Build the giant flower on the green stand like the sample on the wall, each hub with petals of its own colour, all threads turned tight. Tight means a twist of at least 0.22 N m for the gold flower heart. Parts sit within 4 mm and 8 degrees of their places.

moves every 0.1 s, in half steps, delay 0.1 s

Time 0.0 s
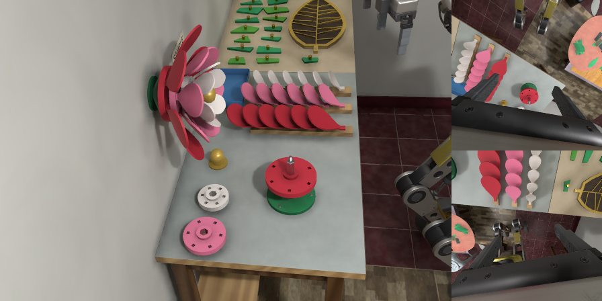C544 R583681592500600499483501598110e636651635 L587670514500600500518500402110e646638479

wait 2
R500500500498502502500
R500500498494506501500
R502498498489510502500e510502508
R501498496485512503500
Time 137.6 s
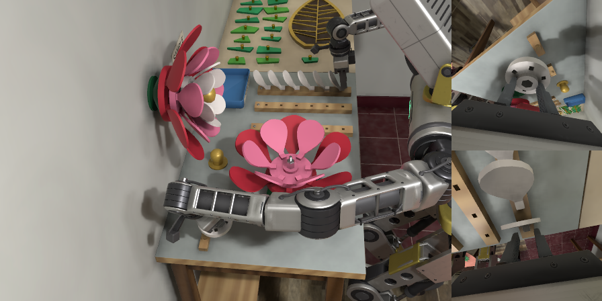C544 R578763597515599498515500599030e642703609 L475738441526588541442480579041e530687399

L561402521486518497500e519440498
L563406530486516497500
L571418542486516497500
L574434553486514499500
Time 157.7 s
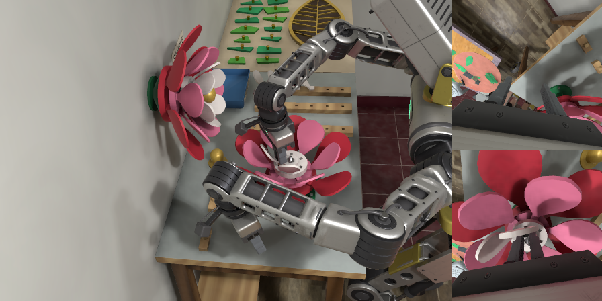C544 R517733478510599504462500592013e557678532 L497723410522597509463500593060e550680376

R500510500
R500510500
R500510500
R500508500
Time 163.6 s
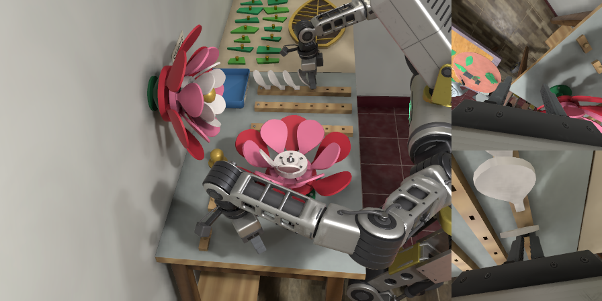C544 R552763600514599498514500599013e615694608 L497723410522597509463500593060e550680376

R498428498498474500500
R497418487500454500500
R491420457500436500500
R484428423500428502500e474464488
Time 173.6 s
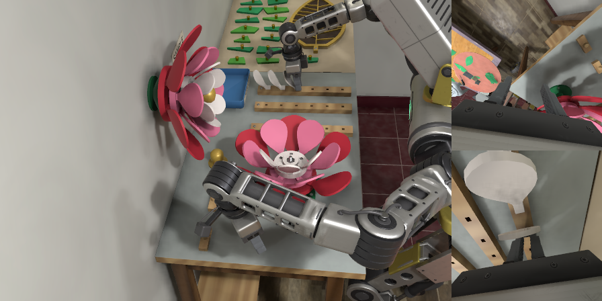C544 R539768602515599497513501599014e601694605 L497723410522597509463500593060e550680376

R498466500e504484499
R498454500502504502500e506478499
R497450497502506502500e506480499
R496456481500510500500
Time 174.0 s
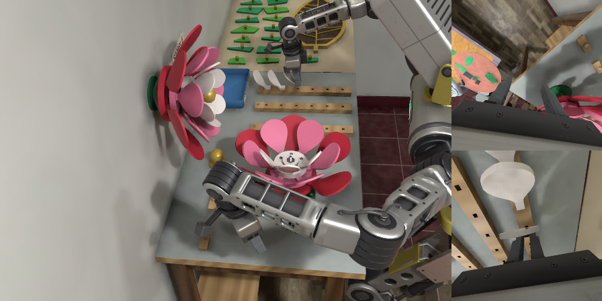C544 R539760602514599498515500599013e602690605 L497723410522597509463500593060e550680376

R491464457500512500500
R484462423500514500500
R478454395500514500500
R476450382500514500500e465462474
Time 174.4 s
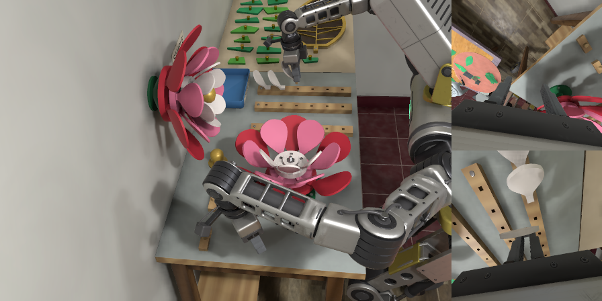C544 R536751590513599497524500597013e599686602 L497723410522597509463500593060e550680376

R476448382500514500500
R476448382500514502500
R477448380498514502500
R477448380498514502500e451462453
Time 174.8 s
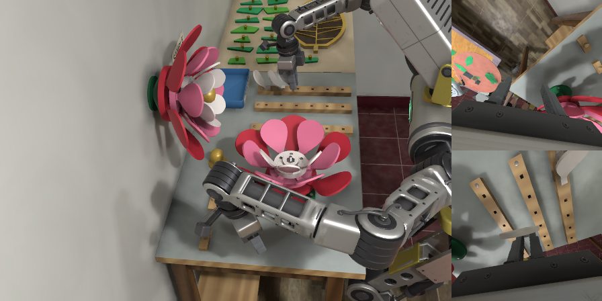C544 R532740564512599496534500594013e590678595 L497723410522597509463500593060e550680376

R476448382500514500500e449460444
R476448382500512500500e450462438
R477448380500512502500e451464432
R477448380500514502500e455466425
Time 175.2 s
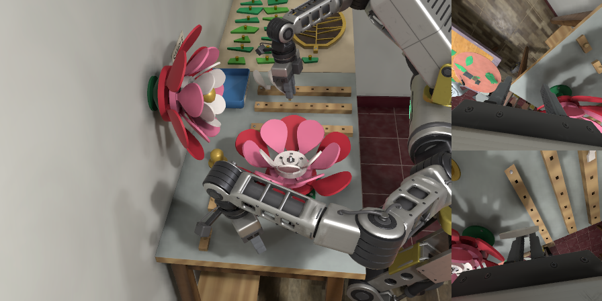C544 R527729539512599495543500590013e579669581 L497723410522597509463500593060e550680376

R476450382500514502500e456470419
R474448382500514502500e460472412
R476448382500514502500e463474404
R477452380500512500500e467482399
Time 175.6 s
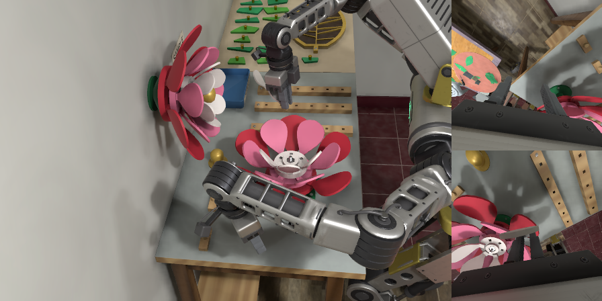C544 R522718513510599494552500585013e570663562 L497723410522597509463500593060e550680376

R476460382500512502500e470490393
R480486395500512502500e475502407
R483516417500510502500e479514428
R490558453500506500500e481524467
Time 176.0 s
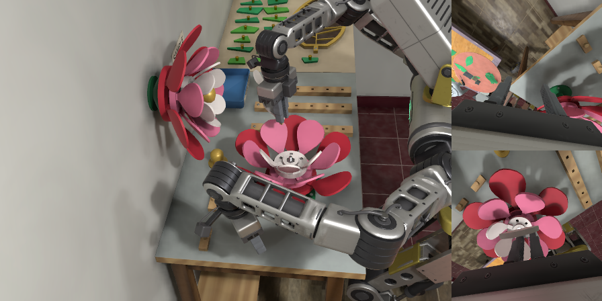C544 R518712489509599494560500580013e565663542 L497723409522597509463500593060e550680376

R496586483e482530500
R498580498e487526514
R500558502
R500532502
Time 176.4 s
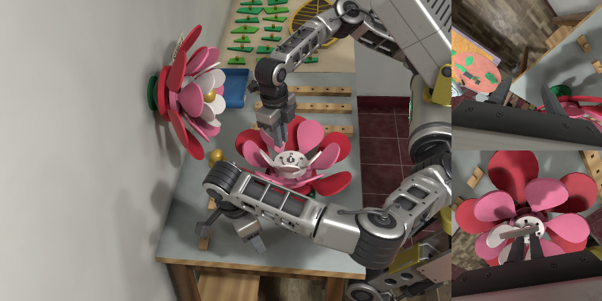C544 R517728485509599493561500579013e561669542 L497723410522597509463500593060e550680376

R500516500
R500506500
hold
hold
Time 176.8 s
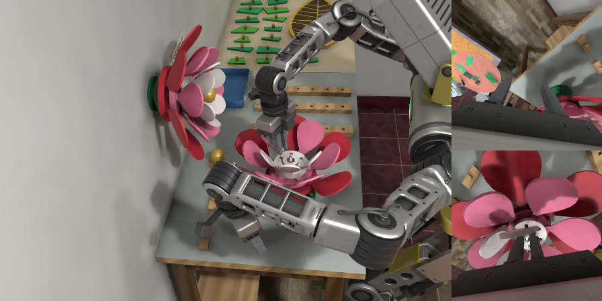C544 R518731485509599493561500579013e561670543 L497723410522597509463500593060e550680376

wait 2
R500502500
R500506500
R500510500498500500500
R500510500
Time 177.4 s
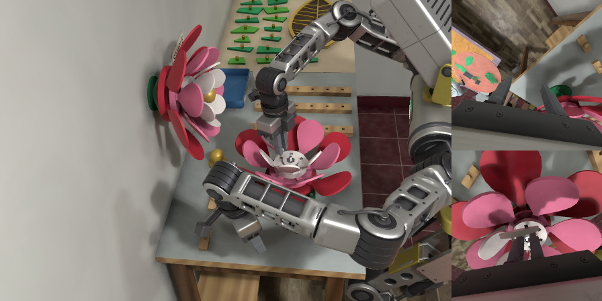C544 R517732485509599493561500579013e561670543 L497723410522597509463500593060e550680376

R502510500
R502510500
R500510500
R498510500
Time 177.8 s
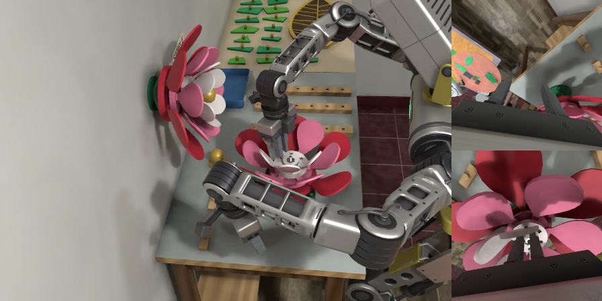C544 R518734485509599492561500579013e560671544 L497723410522597509463500593060e550680376

R500510500
R500510500
R500508500
hold
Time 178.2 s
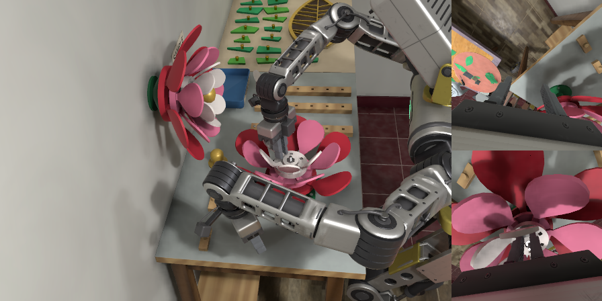C544 R518736485509599492561501579013e560672544 L497723410522597509463500593060e550680376

hold
hold
R500500500500500500510
R500500500500500500507
hold
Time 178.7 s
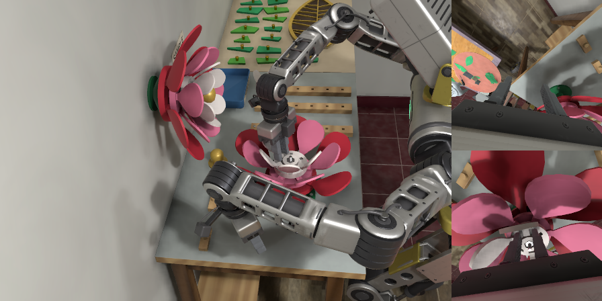C544 R518736485509599492561501579020e560672544 L497723410522597509463500593060e550680376

hold
R500488500
R500468500
R500438500e510474490
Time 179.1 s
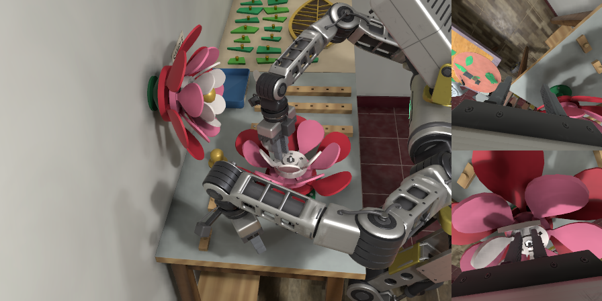C544 R518733485509599492561500579020e560671544 L497723410522597509463500593060e550680376

R500412500500496500500e517466487
R503412515500490500500e517468498
R505434544500486498500e517476524
R507470581500486498500e518486559
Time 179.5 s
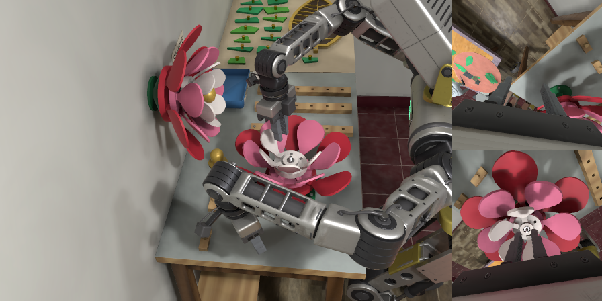C544 R518717489510599493556500583020e564665544 L497723409522597509463500593060e550680376

R509502610498486498500e522498589
R509524627498484498511e527510602
R511534631500484500500e530518599
R511538629500486500500e535522592
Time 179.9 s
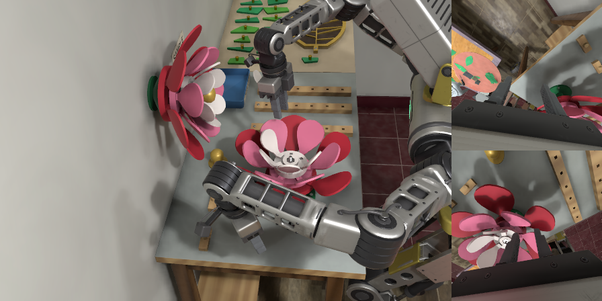C544 R520720515511599494546501589031e570666565 L497723410523597509463500593060e550680376

R511538629500486498500e537524584
R511538629500486498500e537526575
R511538629502486498500e539528568
R511538629502486498500e540532562
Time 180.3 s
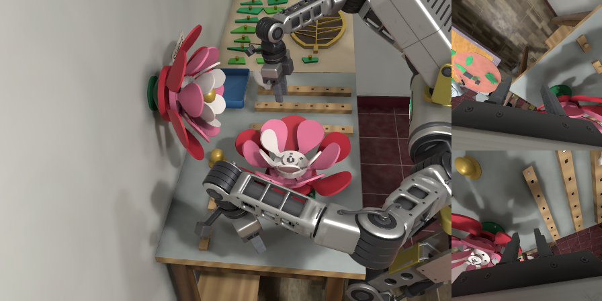C544 R522728543512599495537500593031e578672582 L497723410522597509463500593060e550680376

R511538627500486498500e539532556
R511538629500486500500e538530549
R511536629500486500500e536528541
R511536629500486500500e529532535
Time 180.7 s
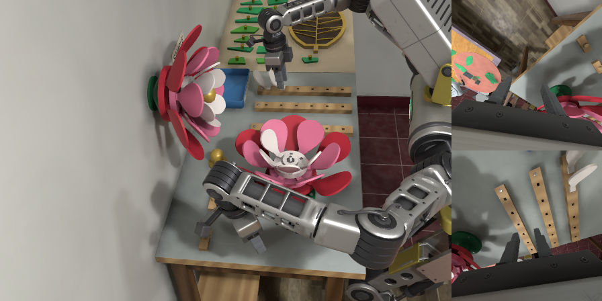C544 R524736570513599496527501596031e586679593 L497723410522597509463500593060e550680376

R509536627502486500500e525530528
R510542623502486498500e516528520
R510548617500486498500e509530514
R507562590500490500500e502532511
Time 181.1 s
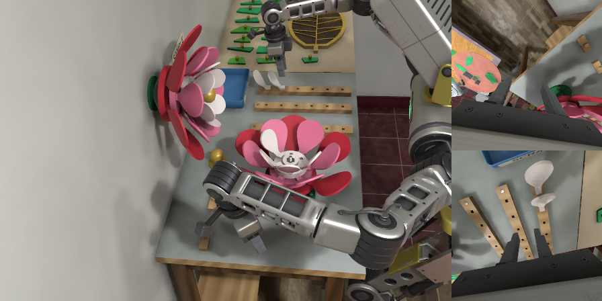C544 R525745597515599497517501599031e590685597 L497723410522597509463500593060e550680376

R505578552502494500500
R502578521
R501564506
R500542500
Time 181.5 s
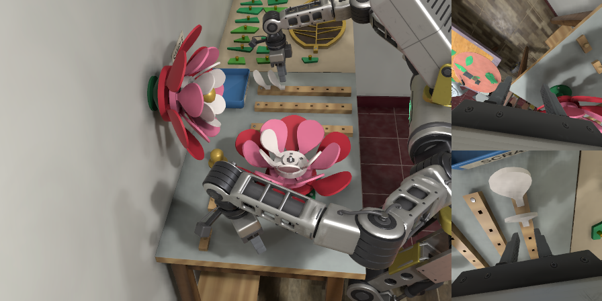C544 R526760604515599498514500599031e589692599 L497723410522597509463500593060e550680376

R500520498
hold
R500500500
hold
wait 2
